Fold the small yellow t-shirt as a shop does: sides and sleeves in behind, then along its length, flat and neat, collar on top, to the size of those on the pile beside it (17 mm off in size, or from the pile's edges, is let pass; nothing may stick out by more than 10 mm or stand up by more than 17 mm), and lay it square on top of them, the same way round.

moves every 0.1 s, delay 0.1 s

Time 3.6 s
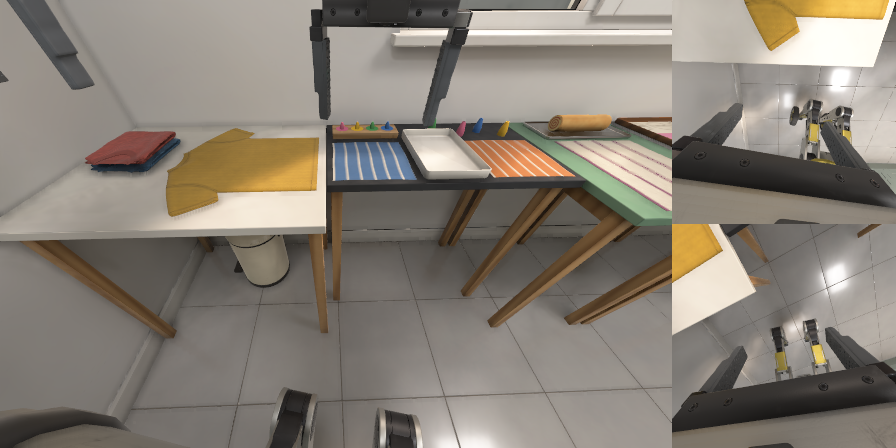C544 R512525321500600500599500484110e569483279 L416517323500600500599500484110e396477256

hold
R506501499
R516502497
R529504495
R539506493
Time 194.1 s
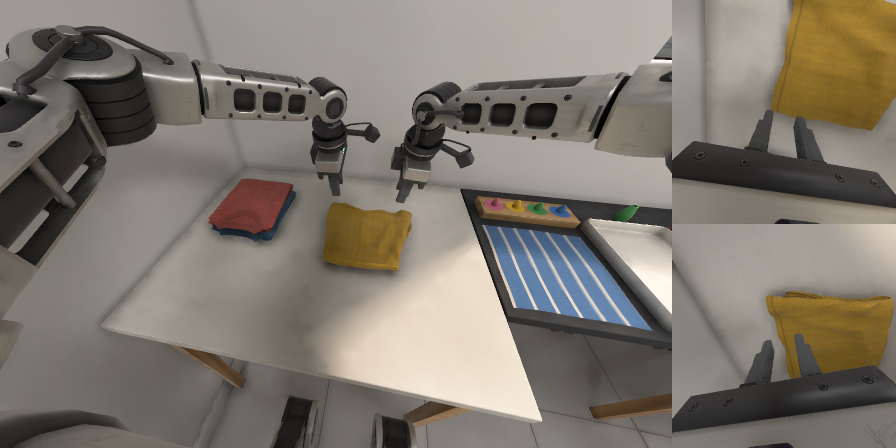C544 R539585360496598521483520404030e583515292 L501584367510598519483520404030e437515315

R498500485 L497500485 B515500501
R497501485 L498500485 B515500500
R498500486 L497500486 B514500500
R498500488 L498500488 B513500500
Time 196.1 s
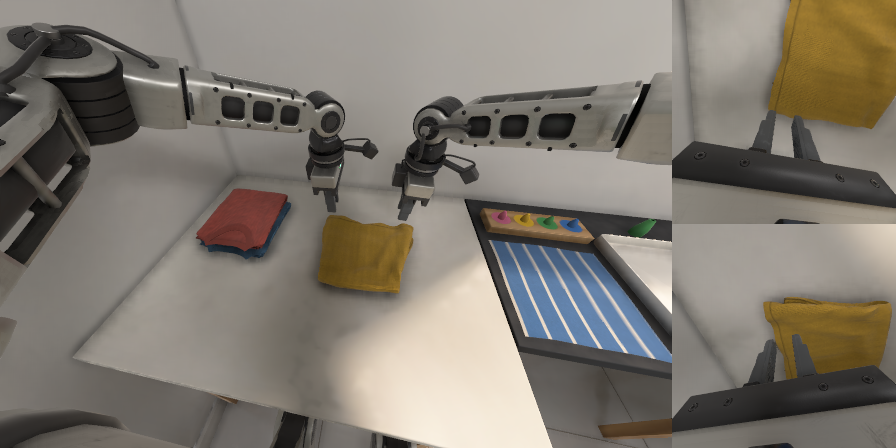C544 R539590350496600509483508402024e586517291 L498590357506600507483508402024e436517315

R506511502492500500500 L499511502493500503500
R506511502492500499500 L500511503493500503500
R505511503492500499500 L499511503493500503500
R505511503492500500500 L499511503493500503500
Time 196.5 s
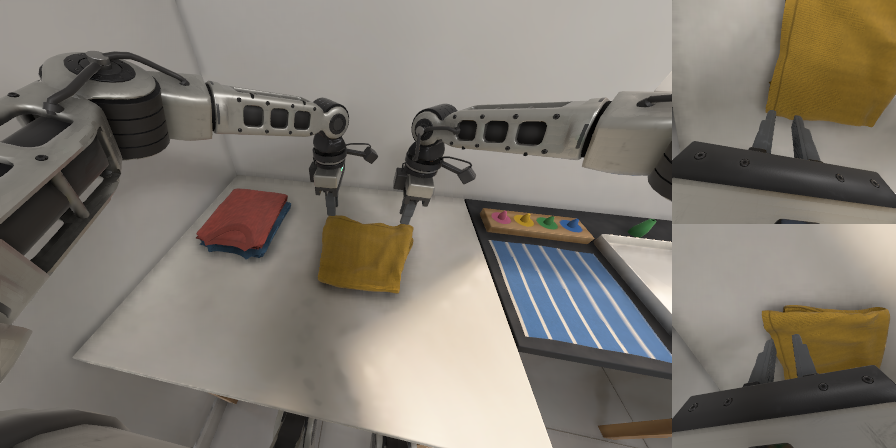C544 R541594351497600497483496402024e581522293 L498594358502600496483496402024e442522316

R505510502493500500500 L499511503493500503500
R505509502494500500500 L499510502494500502500
R503508502494500500500 L499508502494500502500
R503508501494500500500 L500507502495500502500
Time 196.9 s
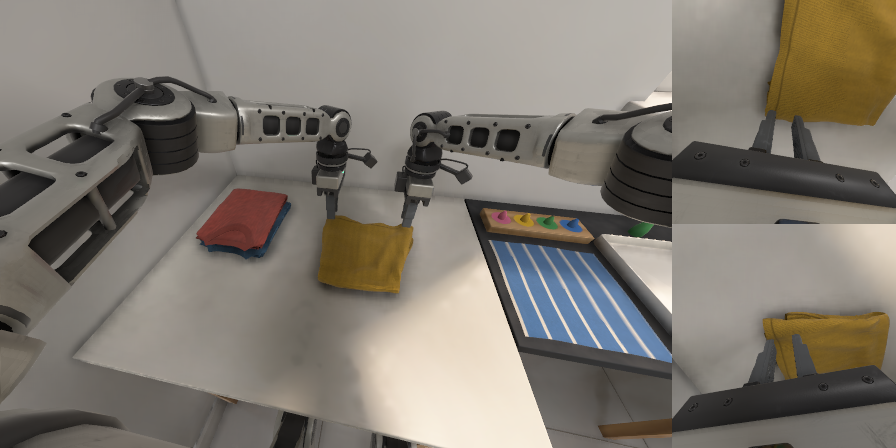C544 R543598352497599487483486402024e576527296 L497599359498599486483486402024e449527316

R503506501496500500500 L500506501496500502500
R502504500498500500500 L500504501
hold
R500500500
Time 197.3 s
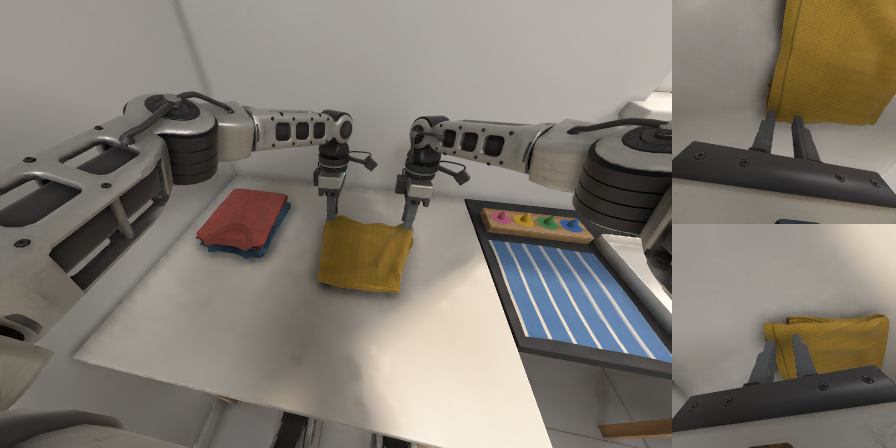C544 R544600352497598482483482403024e573530296 L497600359497598482483482403024e452530316

L499500500
hold
hold
R500502500 L500502500
R500504500 L500504500
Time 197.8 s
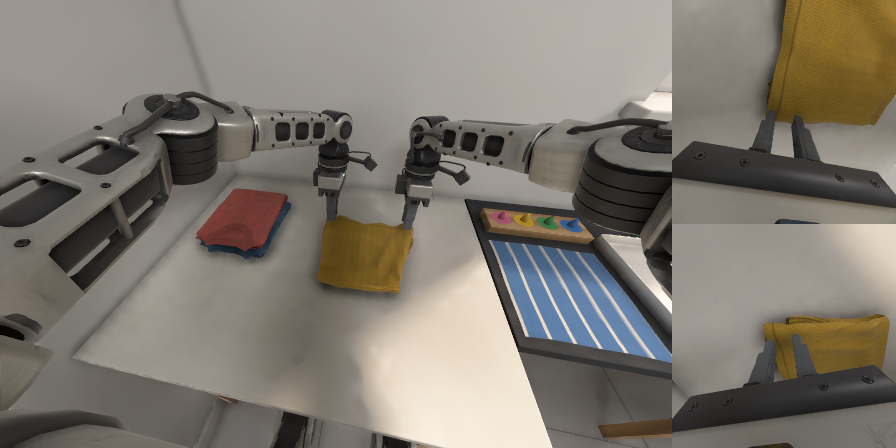C544 R544600352497598483483482403024e573530296 L497600359497598483483482403024e452530316

R500506500 L500506500
R500507500 L501507500
R500508499 L501507500
R500508499 L500507500
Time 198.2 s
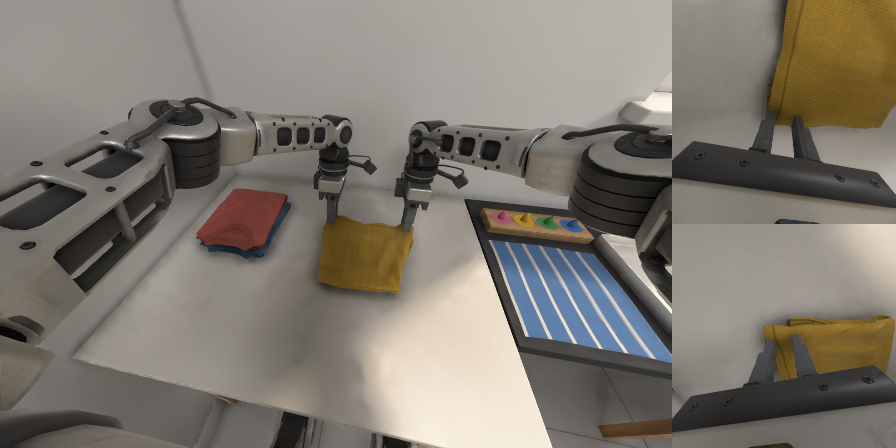C544 R544603352497598483483482403024e573531296 L497603359497598483483482403024e453532316

R500507499 L500508500
R500507499 L500508500
R499508499 L501508500
R499508500 L501507500
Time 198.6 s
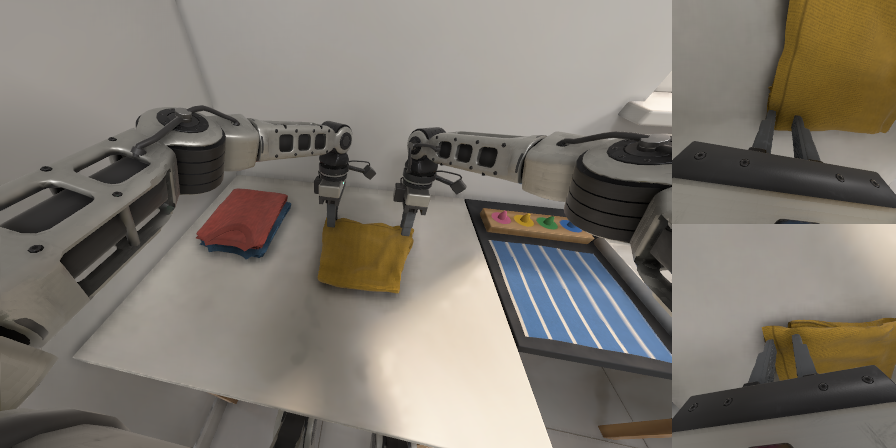C544 R544606351497598483483482403024e573533297 L497607359497598483483482403024e453534316

R500506500 L500506500e503500500
R500505500 L500505500
L500504500
hold
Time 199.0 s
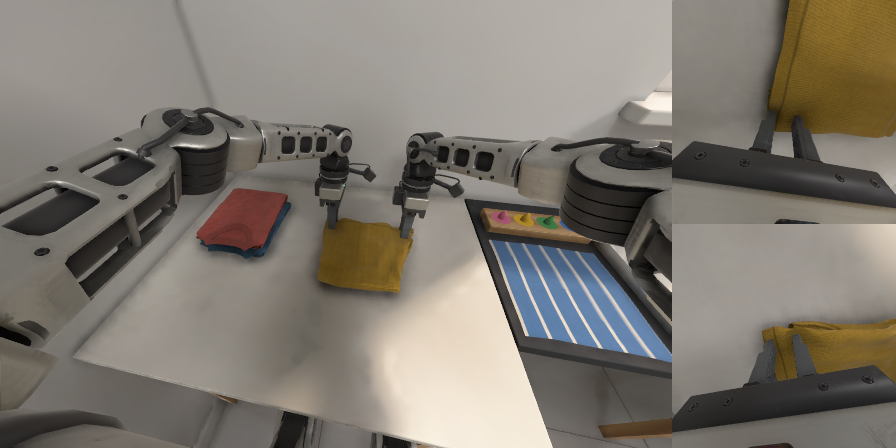C544 R544608351497598483483483403024e572534297 L498608359497598483483483403023e454534316

hold
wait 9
R500502500499500500490 L500503500499500500490
hold
hold
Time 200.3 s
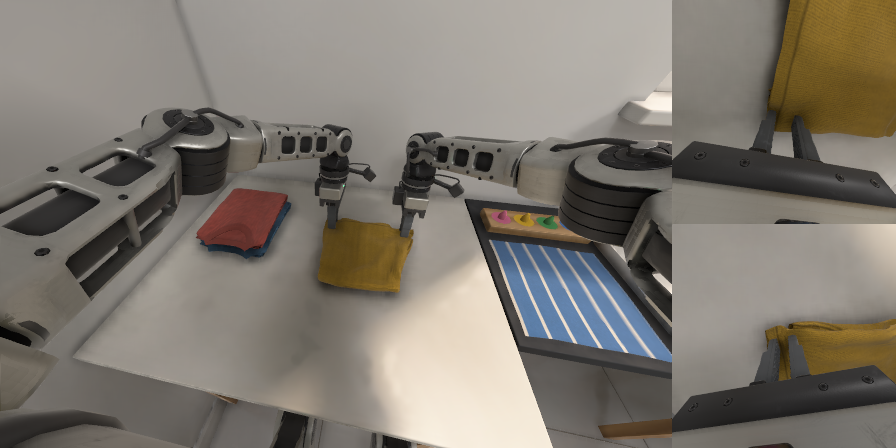C544 R544608351497598482483482403014e572534297 L498608359497598483483482403014e455534316

L500502499
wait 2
R500501499500500500493 L499502499500500500493
R500501499500500500493 L499502499500500500493
R501502500
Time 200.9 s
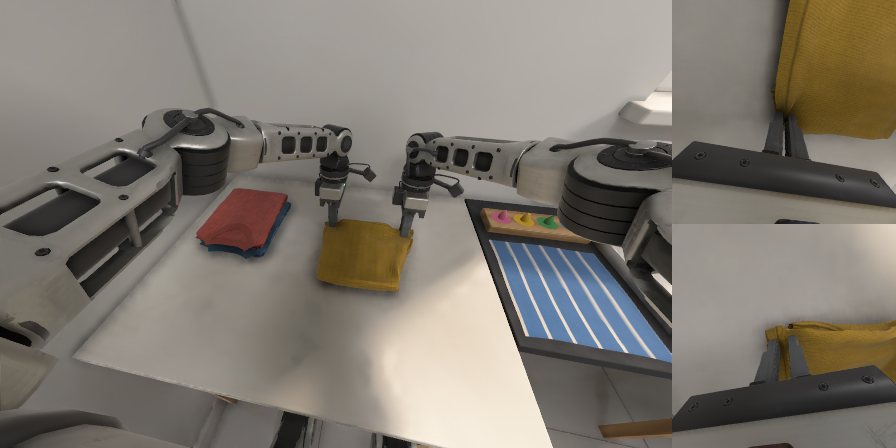C544 R544608351497598482483482403004e572534297 L498608359497598483483482403005e454533316

R501501500500500500495
R500501500
hold
hold
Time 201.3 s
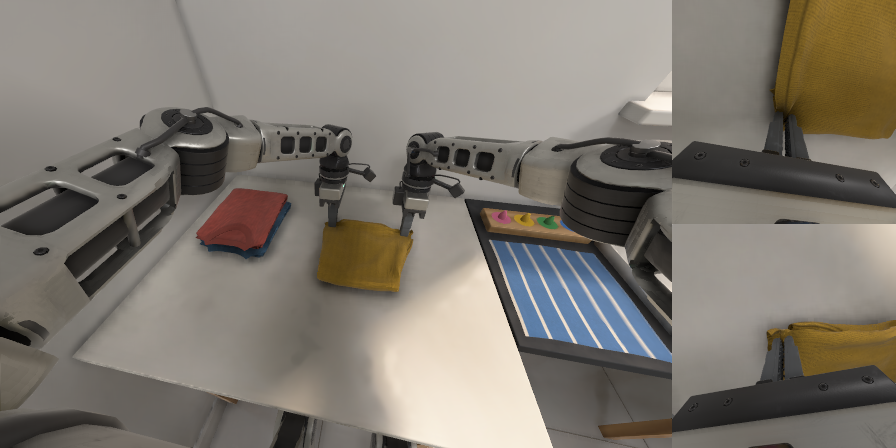C544 R544608351497598483483482403002e572534297 L498608359497598483483482403005e454533316

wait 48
R500498500 L500499499
R500495499501500500500 L500496499501500500500
R500492499502500499500 L500493499
R500490499 L500490499502500500500
